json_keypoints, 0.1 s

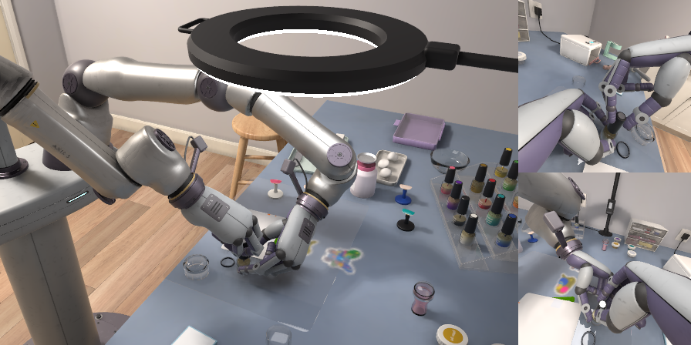R 563 188 73, -11 36 -93, 98 20 -4, 10, tips 17 37 136, 24 65 138, 5 63 137, -11 28 70. L 567 196 21, -61 -50 -62, -72 67 16, 0, tips 17 -33 136, 24 -69 137, 5 -31 78, -11 -28 71. Camera 1043 -270 641, -59 61 -53, 72 69 0
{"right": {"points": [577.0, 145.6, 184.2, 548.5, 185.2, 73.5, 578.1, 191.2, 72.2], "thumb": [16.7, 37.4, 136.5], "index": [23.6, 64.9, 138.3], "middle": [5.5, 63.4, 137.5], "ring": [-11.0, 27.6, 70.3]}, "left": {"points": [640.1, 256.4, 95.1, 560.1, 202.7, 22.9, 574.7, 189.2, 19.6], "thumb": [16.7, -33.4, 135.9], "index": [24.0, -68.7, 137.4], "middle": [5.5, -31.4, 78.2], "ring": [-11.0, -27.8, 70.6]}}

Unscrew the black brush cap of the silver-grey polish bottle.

{"right": {"points": [574.8, 145.0, 184.2, 548.2, 186.2, 73.6, 579.2, 190.5, 72.1], "thumb": [16.7, 36.4, 136.5], "index": [23.6, 65.5, 137.9], "middle": [5.5, 64.0, 137.1], "ring": [-10.9, 27.7, 70.5]}, "left": {"points": [638.7, 258.1, 95.1, 560.2, 202.3, 22.9, 575.0, 189.2, 19.6], "thumb": [21.8, -60.9, 125.1], "index": [22.0, -41.5, 125.3], "middle": [5.5, -31.4, 78.9], "ring": [-10.9, -28.1, 70.8]}}
